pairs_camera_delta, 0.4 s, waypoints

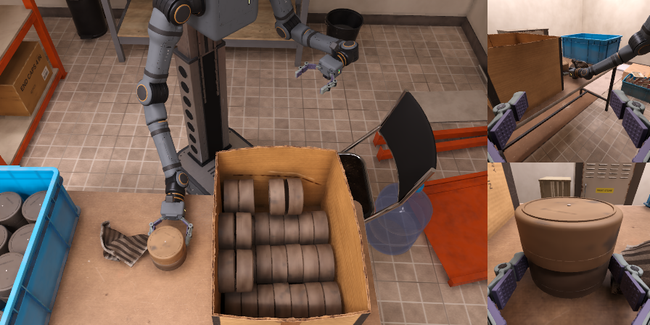R -244 268 1322, -4 89 -46, -100 -3 3, 104. L 227 -279 1424, -73 58 -35, -68 -58 45, 106. Camera 1235, 0 -62 -79

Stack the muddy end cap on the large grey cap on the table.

R: position x=+0 y=+2 z=+1 rotation rx=+0.5 ry=+0.0 rz=+0.0 grip=-16 | L: position x=+0 y=+0 z=+0
